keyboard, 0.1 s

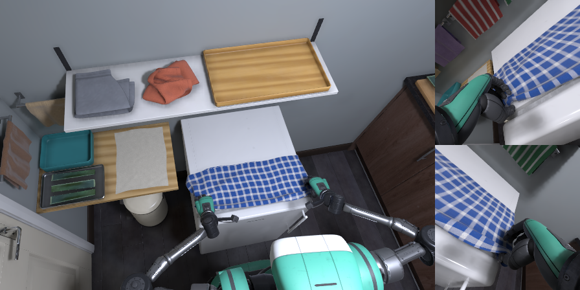R 480 1330 482, -2 99 14, -20 -15 97, 32, tips 15 23 125, 21 69 127, 4 71 126, -14 70 123, -29 72 111. L 10 1331 391, -3 99 14, 19 14 -97, 25, tips 16 -29 124, 21 -71 126, 4 -68 125, -13 -71 123, -29 -73 110. Base. Camera 1360, 4 88 47, 100 -4 0

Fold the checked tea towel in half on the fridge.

R> d1 r1 s1 z12 middle 0 1 -1 ring 1 3 -1 little 0 1 0 L> r1 s1 z25 thumb 0 -2 0 ring 0 -3 0 little 0 -1 0
